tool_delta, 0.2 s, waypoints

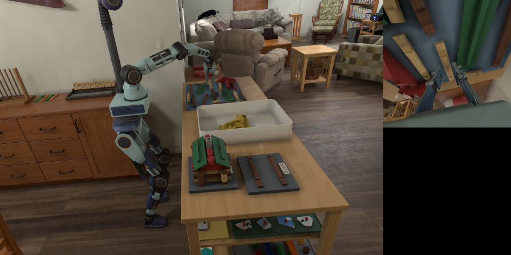R 93 707 2048, 0 92 39, -100 0 0, 30. Base. Camera 764, -4 49 87, 100 9 0

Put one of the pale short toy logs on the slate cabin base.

R499499508 B500500500
